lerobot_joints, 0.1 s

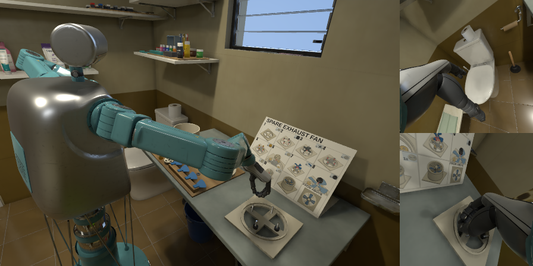R joints 74 70 -86 94 46 -86 113, 463 -532 70, 0 0 -100, 14 -99 0, 9, tips 15 34 124, 23 59 125, 6 57 125. L joints 28 112 -45 136 45 -48 86, 365 446 157, 0 0 -100, -91 -42 0, 96, tips 15 12 123, 21 -106 124, 4 -106 125. Torso joints 317. Base. Camera -194 -767 627, 69 59 -42, 66 -75 4
{"right_j1.pos": 74.1, "right_j2.pos": 70.5, "right_j3.pos": -85.8, "right_j4.pos": 94.0, "right_j5.pos": 45.9, "right_j6.pos": -86.4, "right_j7.pos": 112.9, "right_grip.pos": 9, "right_thumb_x.pos": 15.4, "right_thumb_y.pos": 34.2, "right_thumb_z.pos": 124.0, "right_index_x.pos": 23.5, "right_index_y.pos": 59.3, "right_index_z.pos": 125.2, "right_middle_x.pos": 6.0, "right_middle_y.pos": 56.8, "right_middle_z.pos": 124.8, "left_j1.pos": 28.2, "left_j2.pos": 111.6, "left_j3.pos": -45.0, "left_j4.pos": 136.0, "left_j5.pos": 45.3, "left_j6.pos": -48.5, "left_j7.pos": 85.6, "left_grip.pos": 100, "left_thumb_x.pos": 15.2, "left_thumb_y.pos": 11.9, "left_thumb_z.pos": 123.1, "left_index_x.pos": 21.2, "left_index_y.pos": -105.6, "left_index_z.pos": 124.3, "left_middle_x.pos": 4.1, "left_middle_y.pos": -106.2, "left_middle_z.pos": 125.3, "t1.pos": 317.0, "forward.pos": 0.0, "left.pos": 0.0, "turn_left.pos": 0.0}

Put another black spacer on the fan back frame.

{"right_j1.pos": 75.7, "right_j2.pos": 72.4, "right_j3.pos": -88.4, "right_j4.pos": 87.1, "right_j5.pos": 47.6, "right_j6.pos": -81.7, "right_j7.pos": 110.5, "right_grip.pos": 0, "right_thumb_x.pos": 16.4, "right_thumb_y.pos": 45.6, "right_thumb_z.pos": 120.0, "right_index_x.pos": 22.4, "right_index_y.pos": 53.8, "right_index_z.pos": 123.5, "right_middle_x.pos": 5.5, "right_middle_y.pos": 51.8, "right_middle_z.pos": 122.2, "left_j1.pos": 28.1, "left_j2.pos": 111.5, "left_j3.pos": -45.0, "left_j4.pos": 136.0, "left_j5.pos": 45.2, "left_j6.pos": -48.5, "left_j7.pos": 85.6, "left_grip.pos": 100, "left_thumb_x.pos": 15.1, "left_thumb_y.pos": 11.9, "left_thumb_z.pos": 123.1, "left_index_x.pos": 21.2, "left_index_y.pos": -105.6, "left_index_z.pos": 124.3, "left_middle_x.pos": 4.1, "left_middle_y.pos": -106.1, "left_middle_z.pos": 125.3, "t1.pos": 317.2, "forward.pos": 0.0, "left.pos": 0.0, "turn_left.pos": 0.0}
